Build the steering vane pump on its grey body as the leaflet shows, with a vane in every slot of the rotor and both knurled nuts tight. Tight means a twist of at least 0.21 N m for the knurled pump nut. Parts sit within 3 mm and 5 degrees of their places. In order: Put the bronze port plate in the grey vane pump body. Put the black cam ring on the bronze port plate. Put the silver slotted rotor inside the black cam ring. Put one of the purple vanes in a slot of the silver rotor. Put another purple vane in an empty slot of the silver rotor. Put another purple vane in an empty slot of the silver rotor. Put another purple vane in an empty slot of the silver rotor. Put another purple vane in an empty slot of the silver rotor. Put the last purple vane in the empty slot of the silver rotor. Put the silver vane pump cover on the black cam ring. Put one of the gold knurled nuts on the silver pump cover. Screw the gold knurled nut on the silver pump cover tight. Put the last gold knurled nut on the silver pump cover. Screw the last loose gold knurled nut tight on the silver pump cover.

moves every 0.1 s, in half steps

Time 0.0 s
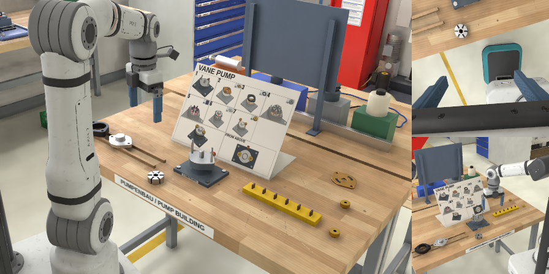C528 R460636535500600500563500422110e438556446

hold
B503500501
B511500504
B522500508
B533500514
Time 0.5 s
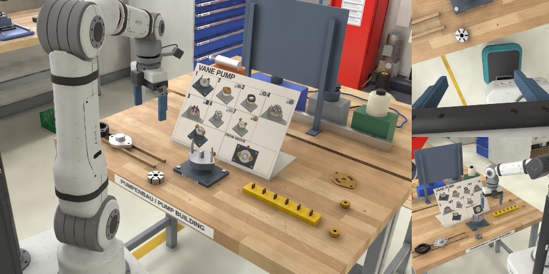C528 R464636538500600500563500422110e441556449

B542501520
B548501524
B551501526
B551502526
B548502526
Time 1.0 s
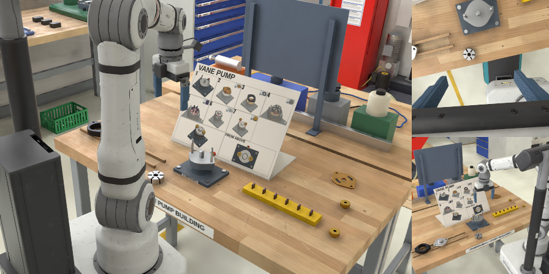C528 R477637556500600500567500426110e458556464

B541502523
B533502518
B521503512
hold
hold
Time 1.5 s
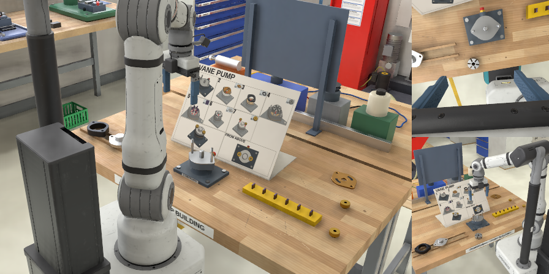C528 R482637565500600499570500429110e468556474

hold
hold
hold
hold
R518498499500500500490 B500500500
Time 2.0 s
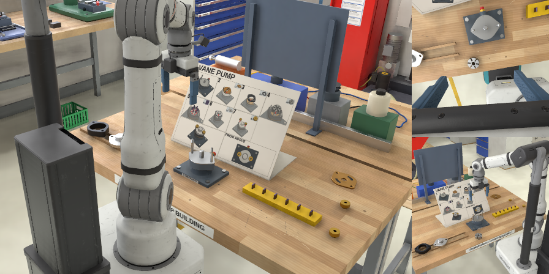C528 R481636564500600500570500429110e468556474

R541498501
R569508503500494500500
R589520504500488500500
R604528504500484500500
R611532503501480498500
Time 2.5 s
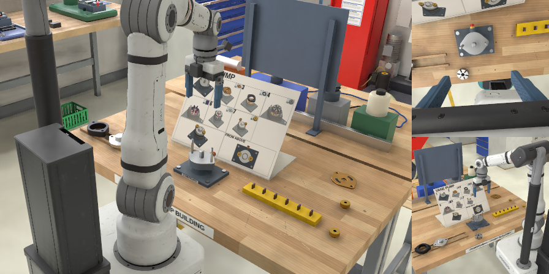C528 R502640565499600499576500435100e470557479

R611536503501476498500
R609538502501474498500
R608540504501472498500
R608540504501470498500
R608540504499468497500
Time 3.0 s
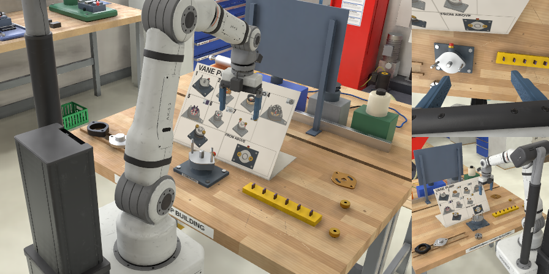C528 R526649566499600500588501452100e480559490

R608542504499468497500
R608544504501466498500
R607544503501466498500
R607544503501466498500
R606546505499466497500
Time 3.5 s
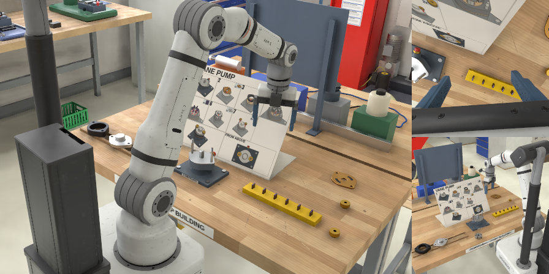C528 R556661567499600500598501482100e496566502

R606546505501466498500
R606546505501466498500
R607548503501466498500
R606550505499468497500
R604552504501470498500
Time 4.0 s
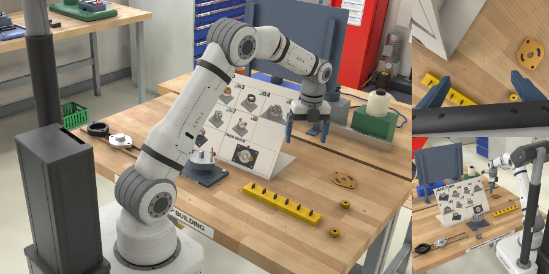C528 R582674568500600500599501511100e514578511

R603554506501472498500
R602556503501474498500
R599558504499476497500
R598562503501480498500
R591564504500484500500
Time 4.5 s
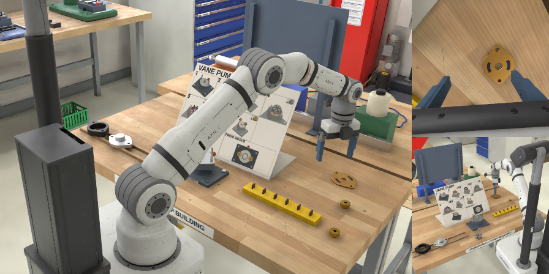C528 R607689568499600500595501531100e533597517

R573564503500490500500
R551558504
R527544504
R510528502
R502514501
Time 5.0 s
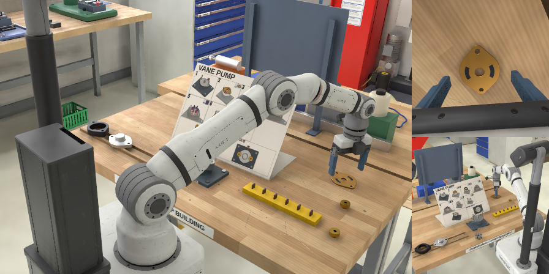C528 R616700569499600500594501534100e543612519

hold
hold
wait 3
R498502499
R498506499
R496510498
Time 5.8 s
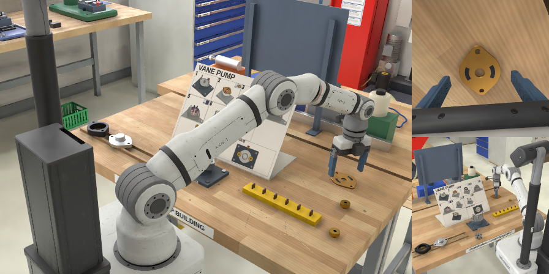C528 R616701569500600500594500534100e543612519

R498510499
R498510499
R500510500
R500512500
R500510500
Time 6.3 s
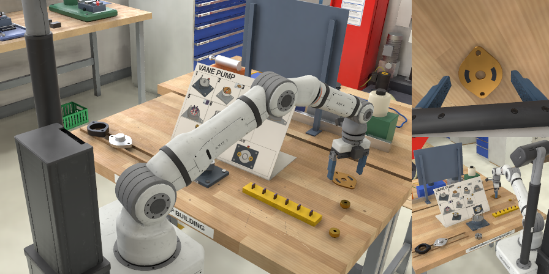C528 R616704569500600500594500534100e543613520

R500510500
R500508500
R500510500
R500510500501500498500
R498510499
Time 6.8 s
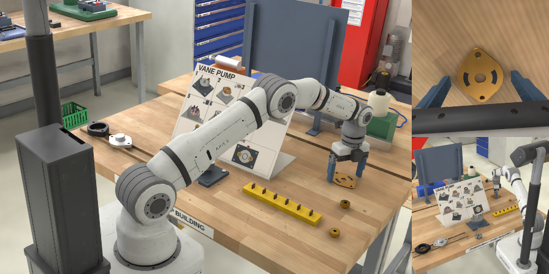C528 R616707569500600500594500534100e543614520

R500508500
R500506500
hold
hold
R500500500500500500460
R500500500500500500460
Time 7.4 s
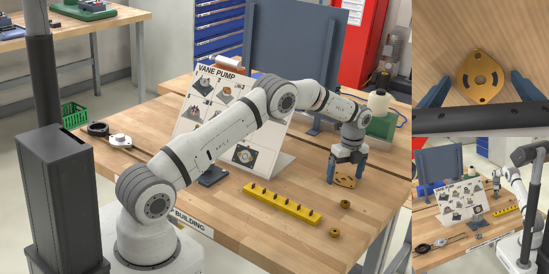C528 R616708569500600500594500534100e543614520

R500500500500500500460
R501500498500500500460
R501500498500500500460
R500500500500500500490
R498496499500500500490
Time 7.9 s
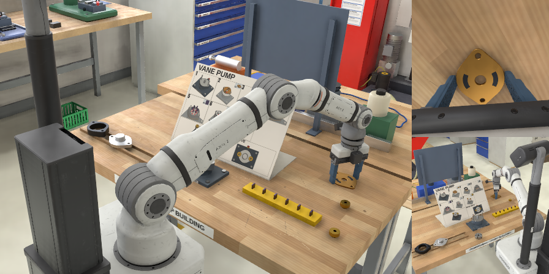C528 R616708568500600500594500534080e544615520

R495474497500500500490
R486446496500498500500
R466418489500496500500
R441412479500492500500
R420416472500488500500
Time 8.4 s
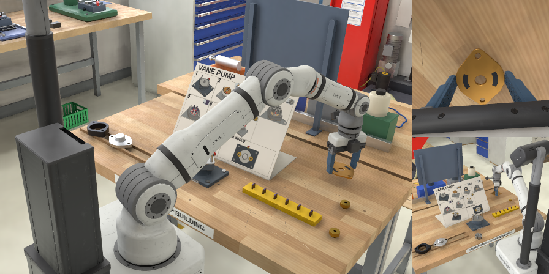C528 R612697567500600500594500535079e537602517

R407428468500486500500
R400442469499486502500
R393452468499486502500
R390460471499484502500
R386464474500482500500
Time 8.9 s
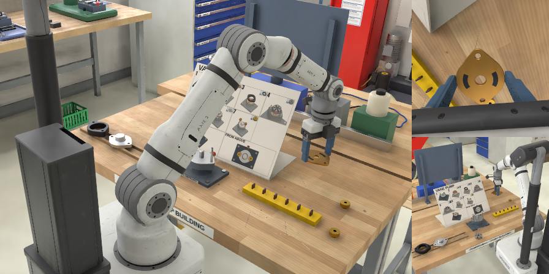C528 R588682560500600500589500546079e518579508

R385468482500482500500
R383472486499482502500
R384476495499480502500
R384480499499480502500
R382482507500482500500
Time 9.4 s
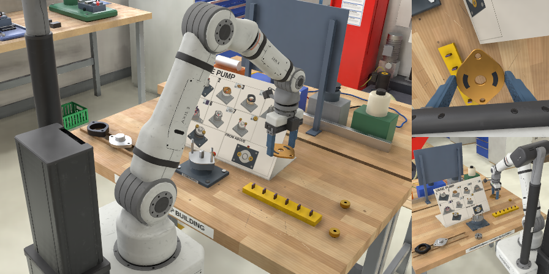C528 R556674556501600500579499561079e499566500

R381486513499482502500
R382488522499482502500
R385492530499484502500
R387494536500486500500
R388496538500486500500
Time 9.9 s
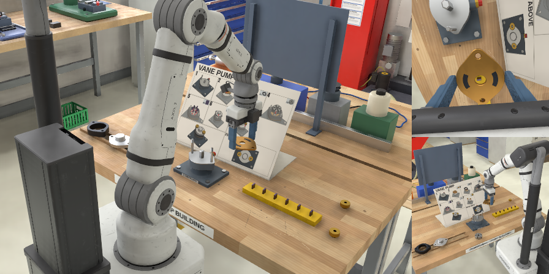C528 R527672562501600500570500572079e484561496

R389500544501486503500
R391504544501490503500
R403510543499494502500
R419514537500496500500
R449520525
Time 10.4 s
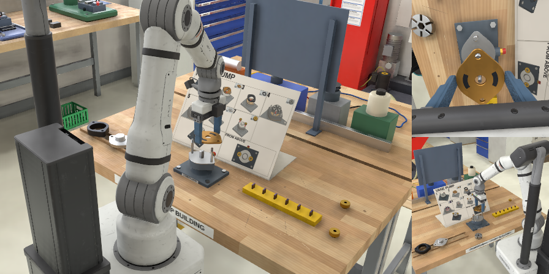C528 R502673572501600499564500577079e477561499

R476522513
R494514504
hold
hold
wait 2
R502502501
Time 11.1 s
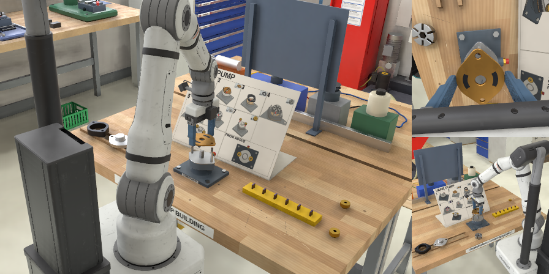C528 R499677573500600500563500577079e477562501

R502506501
R504508502
R502510501
R500510500
R498510499
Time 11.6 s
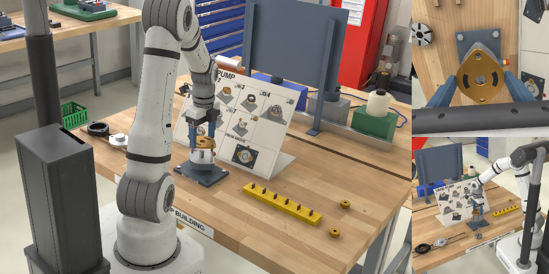C528 R499679574500600500563500577079e478562503

R500510500
R500510500
R500510500
R500510500
R500510500
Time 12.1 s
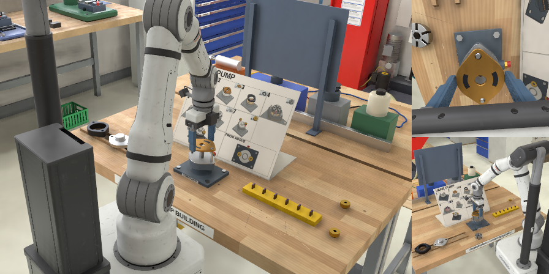C528 R499682574500600500563500577079e478563505

R500510500
R500510500
R500510500
R500510500
R500510500
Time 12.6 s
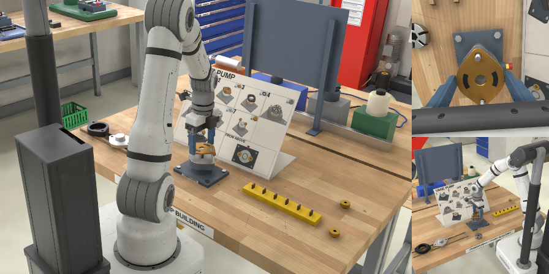C528 R499685574500600500563500577079e479564507

R500510500
R500510500
R500510500
R500510500
R500510500
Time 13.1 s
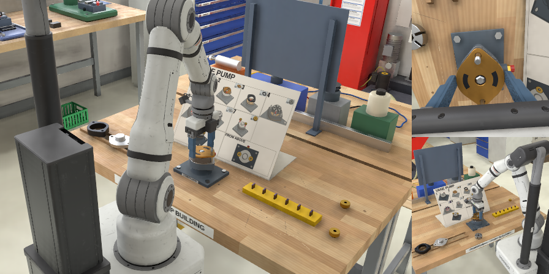C528 R499688574500600500563500577079e479565508

R500510500
R500510500
R500510500
R500510500
R500510500
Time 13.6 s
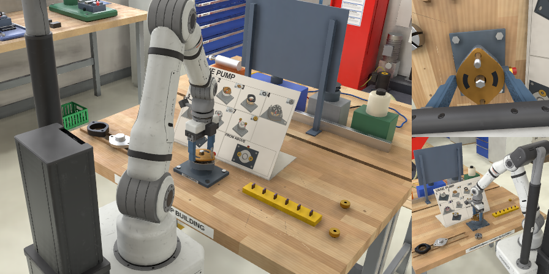C528 R499691574500600500563500577079e480566510

R500508500500500500515
hold
hold
R501500498
hold
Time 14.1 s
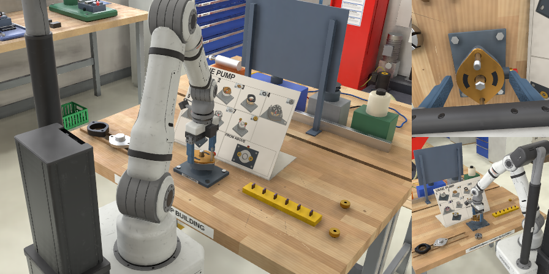C528 R499692574500600500563500577094e480566511

hold
hold
hold
R500474500
R499446502500500500506
R496414505
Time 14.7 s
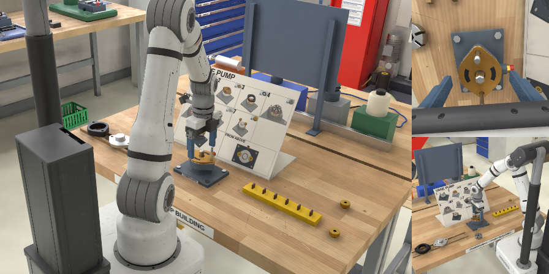C528 R499685574500600500563500577099e479564508

R488402508500502500500
R467402520
R445412532499504502500
R425434547499506502500
R414454557500508500500
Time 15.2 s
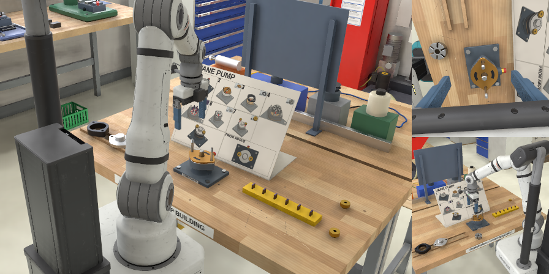C528 R489665580500600500566500575100e473561499

R406476560500508500500
R403488563499508502500
R403498563499508502500
R402506565502510501500
R403512563502510501500
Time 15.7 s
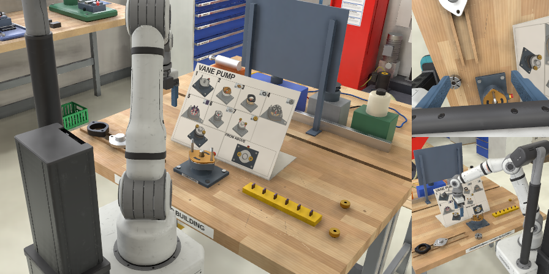C528 R465662595501600500571500570100e467564510

R403518561501510503500
R405522562499510502500
R405528562500510500500
R403530561502510501500
R406534560502508501500
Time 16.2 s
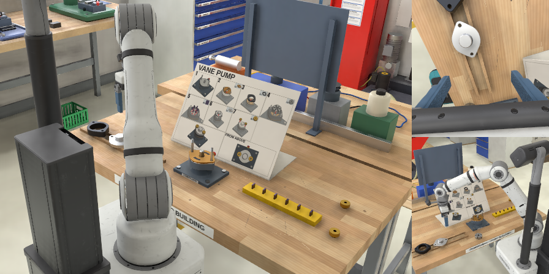C528 R438669612501600500578500563100e457574526

R408536561501508503500
R408540561501508503500
R409546559502508501500
R412550556500508500500
R415556555500506500500
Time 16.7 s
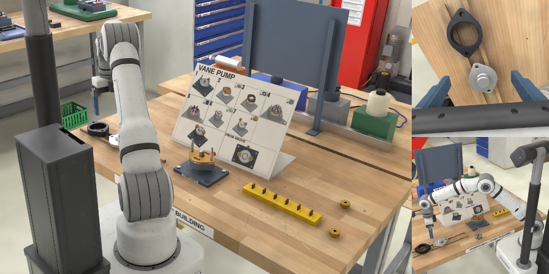C528 R415680627501600499582500558100e445589541

R420560553502506501500
R437562541
R455558530
R477546516
R490530507
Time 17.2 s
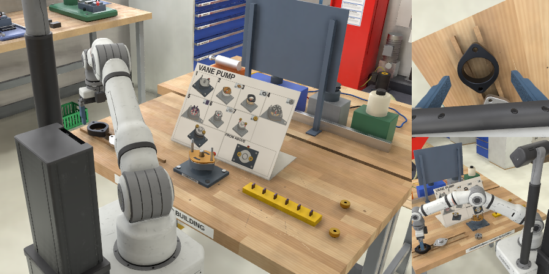C528 R403693634501600500583500556100e436607551

R500514500
hold
hold
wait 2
R500500500
R496504500500498500500
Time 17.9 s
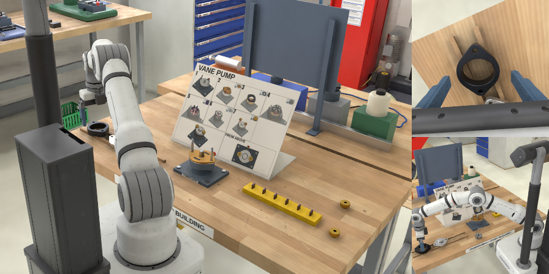C528 R403695634500600500583500556100e436607551

R494506499500496500500
R494508499500496500500
R497510501
R500510500
R500510500
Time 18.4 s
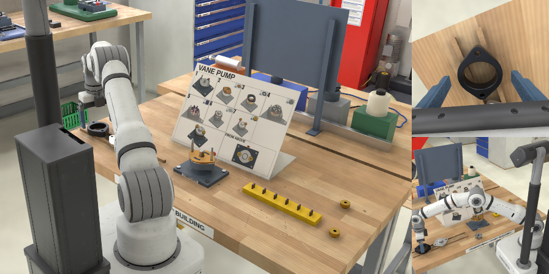C528 R402698634500600500582500558100e435608552

R500510500
R500510500
R500510500
R500510500
R500512500
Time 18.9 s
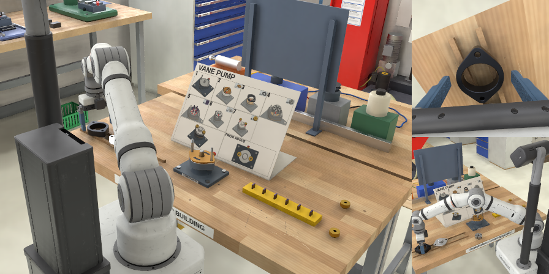C528 R402700634500600500582500558100e435609552

R500512500
R500510500
R500510500
R500510500
R500510500
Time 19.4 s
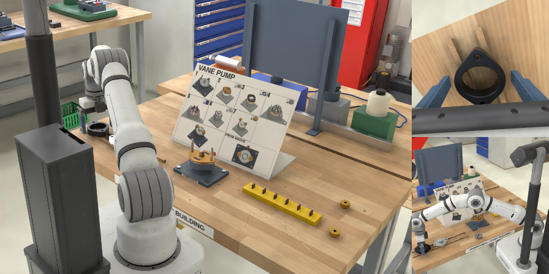C528 R402703634500600500582500558100e435611553

R500506500
hold
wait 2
R500500500500500500460
R500500500500500500460
R500500500500500500460
